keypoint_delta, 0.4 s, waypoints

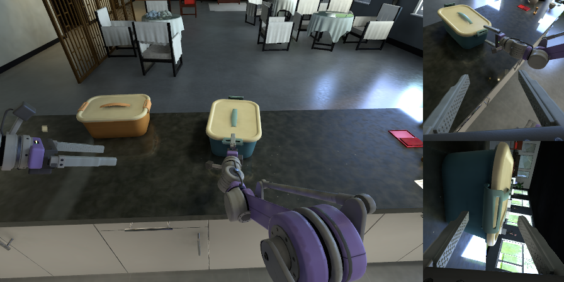R 89 586 668, 11 23 97, 2 -97 23, 80. L -257 348 362, 70 53 49, 67 -23 -71, 80. Camera 741, 0 64 77, 100 0 0

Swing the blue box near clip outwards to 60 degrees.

R494437456496536468501548503 L500499499500500501500500500
